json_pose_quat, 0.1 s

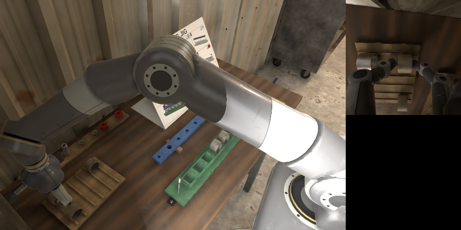R 708 215 40, 0 0 -100, 99 -15 0, 29, tips 0 -28 176, 30 124 157, 0 25 178, -30 124 157. Base. Camera 217 410 816, 32 -62 -72, -88 -47 2
{"arm": {"position": [0.708, 0.215, 0.040], "rotation": [0.000, -0.757, -0.653, -0.001], "gripper": 0.029, "thumb": [0.000, -0.028, 0.176], "index": [0.030, 0.124, 0.157], "middle": [0.000, 0.025, 0.178], "ring": [-0.030, 0.124, 0.157]}, "base": [0.000, 0.000, 0.000]}

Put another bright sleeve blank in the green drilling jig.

{"arm": {"gripper": 0.020, "thumb": [0.000, -0.023, 0.176], "middle": [0.000, 0.020, 0.178]}}
